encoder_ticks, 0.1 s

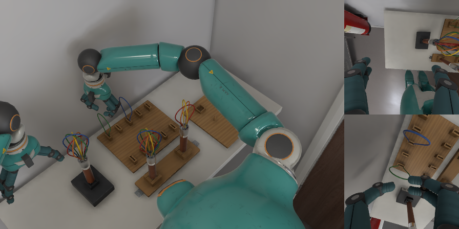R joints 106 37 -90 60 -74 83 18, 590 -101 179, 0 1 -100, -90 -44 -1, 24, tips 0 -21 129, 12 20 131, -12 20 131. L joints 113 71 -71 102 -67 102 -31, 430 209 352, 2 1 -100, 0 -100 -1, 126, tips 0 75 145, 12 -74 147, -12 -74 147. Torso joints 473. Base. Camera -105 275 1155, 42 -43 -80, -72 -70 0
3259,2467,1025,2730,1209,2990,2248,24,0,-21,129,12,20,131,-12,20,131,3332,2859,1238,3213,1287,3208,1697,126,0,75,145,12,-74,147,-12,-74,147,473,0,0,2048

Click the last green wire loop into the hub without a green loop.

3249,2453,1023,2723,1203,2977,2252,24,0,-21,130,12,20,131,-12,20,131,3332,2858,1238,3213,1287,3208,1697,126,0,75,145,12,-74,147,-12,-74,147,473,0,0,2048
